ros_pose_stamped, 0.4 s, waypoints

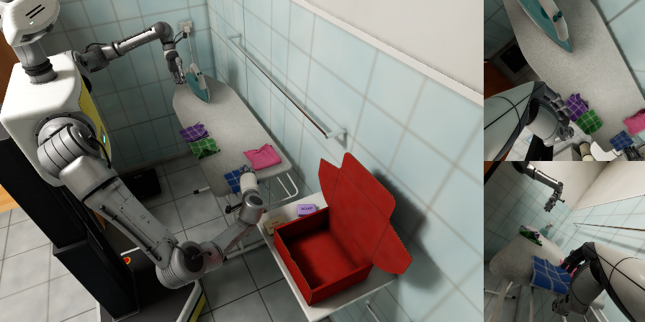R 571 -95 43, 19 54 -82, 27 77 57, 63, tips 12 12 134, 25 90 135, 7 91 135, -12 91 132. L 502 483 261, 0 -93 -38, 1 -38 93, 22, tips 15 -31 134, 25 -69 136, 7 -70 135, -11 -70 131. Base. Camera 283 -881 999, 24 67 -70, 92 -39 -6
right_pose: {position: {x: 0.5715, y: -0.0949, z: 0.0431}, orientation: {x: 0.161, y: 0.940, z: 0.295, w: 0.050}}
right_gripper: {position: 0.0627}
right_thumb: {thumb_x: 0.0122, thumb_y: 0.0116, thumb_z: 0.1342}
right_index: {index_x: 0.0252, index_y: 0.0904, index_z: 0.1355}
right_middle: {middle_x: 0.0067, middle_y: 0.0906, middle_z: 0.1353}
right_ring: {ring_x: -0.0116, ring_y: 0.0909, ring_z: 0.1317}
left_pose: {position: {x: 0.5023, y: 0.4833, z: 0.2613}, orientation: {x: 0.829, y: 0.002, z: -0.003, w: 0.559}}
left_gripper: {position: 0.0218}
left_thumb: {thumb_x: 0.0154, thumb_y: -0.0315, thumb_z: 0.1343}
left_index: {index_x: 0.0246, index_y: -0.0694, index_z: 0.1356}
left_middle: {middle_x: 0.0067, middle_y: -0.0695, middle_z: 0.1352}
left_ring: {ring_x: -0.0111, ring_y: -0.0701, ring_z: 0.1313}
base: {forward: 0.0000, left: 0.0000, turn_left: 0.000}

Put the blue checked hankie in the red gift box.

right_pose: {position: {x: 0.5732, y: -0.0827, z: 0.0214}, orientation: {x: 0.165, y: 0.931, z: 0.321, w: 0.058}}
right_gripper: {position: 0.0628}
right_thumb: {thumb_x: 0.0126, thumb_y: 0.0120, thumb_z: 0.1342}
right_index: {index_x: 0.0252, index_y: 0.0898, index_z: 0.1355}
right_middle: {middle_x: 0.0066, middle_y: 0.0900, middle_z: 0.1353}
right_ring: {ring_x: -0.0116, ring_y: 0.0910, ring_z: 0.1317}
left_pose: {position: {x: 0.5029, y: 0.4837, z: 0.2608}, orientation: {x: 0.829, y: 0.002, z: -0.003, w: 0.559}}
left_gripper: {position: 0.0219}
left_thumb: {thumb_x: 0.0151, thumb_y: -0.0319, thumb_z: 0.1343}
base: {forward: -0.0001, left: 0.0000, turn_left: 0.000}
